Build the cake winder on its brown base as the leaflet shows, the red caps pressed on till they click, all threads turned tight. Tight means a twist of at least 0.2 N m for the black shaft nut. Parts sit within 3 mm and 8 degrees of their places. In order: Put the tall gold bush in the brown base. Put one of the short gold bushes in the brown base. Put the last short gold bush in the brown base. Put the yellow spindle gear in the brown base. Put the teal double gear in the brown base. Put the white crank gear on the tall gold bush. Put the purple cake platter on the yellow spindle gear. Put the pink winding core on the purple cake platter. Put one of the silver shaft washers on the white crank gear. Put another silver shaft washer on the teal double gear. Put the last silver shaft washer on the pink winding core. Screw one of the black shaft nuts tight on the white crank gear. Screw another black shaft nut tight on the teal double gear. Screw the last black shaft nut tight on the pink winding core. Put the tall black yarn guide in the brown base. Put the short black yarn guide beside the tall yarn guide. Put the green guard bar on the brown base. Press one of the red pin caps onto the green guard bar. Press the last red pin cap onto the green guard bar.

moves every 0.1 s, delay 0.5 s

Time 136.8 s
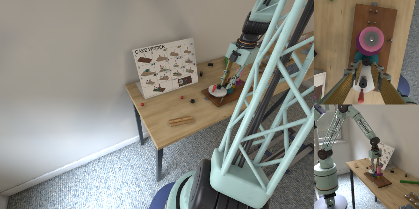C547 R610630418500600501544500410031e575461343

R499500489
R514500497
R521500507
R515500512
R501500512
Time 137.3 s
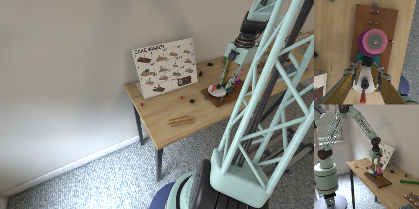C547 R607630418501600500544499410030e573461343

R486500503
R479500494
R485500489
R499500489
R514500496
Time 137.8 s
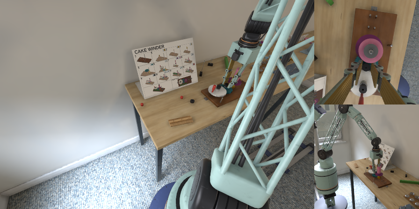C547 R612631421499600500544500410030e577462345

R521500507
R515500512
R501500512
R486500503
R479500494
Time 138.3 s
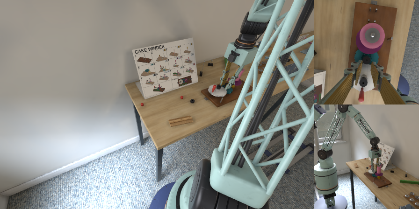C547 R608631417501600500544500410032e574460343

R485500489
R499500489
R514500497
R521500507
R515500512
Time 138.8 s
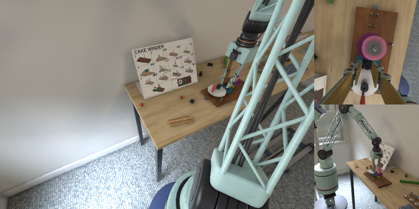C547 R608631419500600499544499410032e574462345

R501500512
R486500503
R478500494
R484500488
R498500488
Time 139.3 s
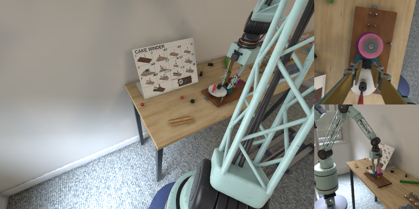C547 R612631419500600500544500410031e576462344

R513500496
R522500506
R521500507
R511501502
hold
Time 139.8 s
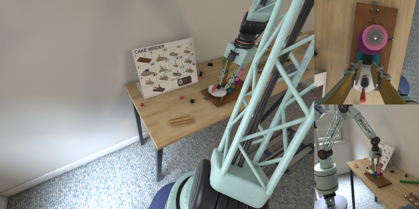C547 R607631417501600500544499410031e574460343

hold
R499501503
R496500509
R491500506
R488500499500499499500
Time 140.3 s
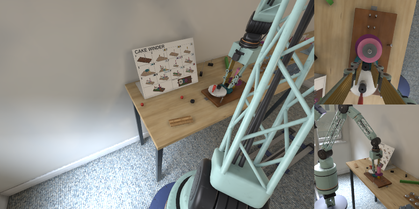C547 R613631419499600501544501410032e577462344

R492500496501492500500
R498500494501484501500
R500500496500481501500
R501500498500481501500
R501500499500481501500
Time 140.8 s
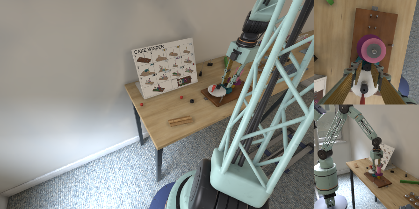C547 R610631421501600499544499410032e575462346

R502500499500482500500
R501500500500489500500
R500500500500496500500
hold
R500500500500500500485
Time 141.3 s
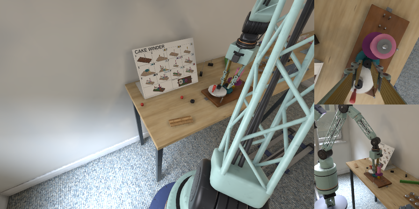C547 R610631419500600500571500430030e575462344

hold
hold
hold
hold
hold
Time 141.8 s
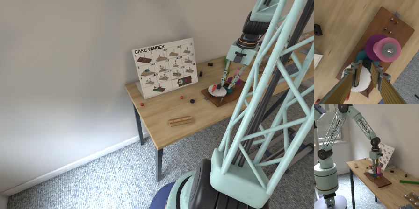C547 R610631418500600500578500438030e575461344

R500500500500502500500
R499500500500508500500
R499500501500515500500
R499500501500519500500
R499500501500520500500
R499500501500520500500
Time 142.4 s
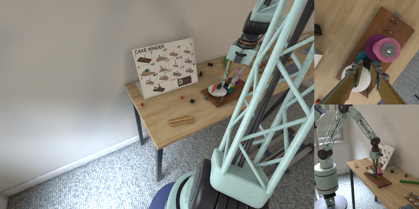C547 R610631418500600500578500438025e575462344

R499500501500519500500
R499500501500520501500
R499500501500519501500
R500500501500514500500
R500500501500508500500
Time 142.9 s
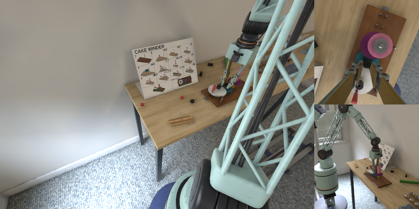C547 R610631419500600500558500419025e575462344

R500500500501504500500
hold
hold
R500500500500501500511
hold
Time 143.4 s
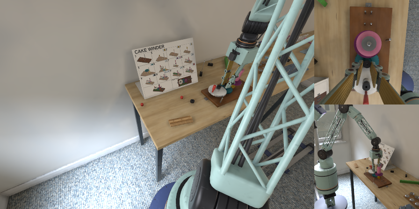C547 R609631419500600499532499405025e575462345

hold
hold
R500499501
R500494500
R499488500
R495479498500499500500
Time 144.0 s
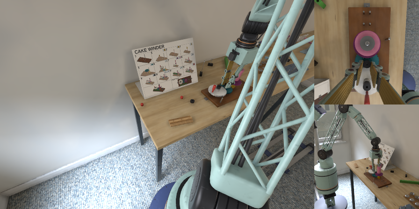C547 R609631419500600500531500405033e575462344

R489473496500498500510
R475471489500495500500
R462475484499492500500
R454481481499491500500
R451488480499490501500
